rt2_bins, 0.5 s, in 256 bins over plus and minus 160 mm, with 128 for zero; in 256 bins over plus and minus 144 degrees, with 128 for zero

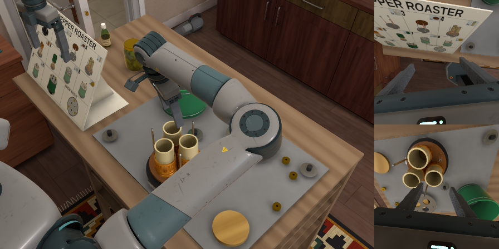R 565 -104 237, 16 -10 -98, 49 87 -1, 75. L 543 359 298, 0 0 -100, 0 -100 0, 128. Base. Camera -57 -558 1056, 56 36 -75, 54 -84 -1

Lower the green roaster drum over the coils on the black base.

0 225 157 108 131 134 122 106 128 128 128 128 128 128 0 128 128 128
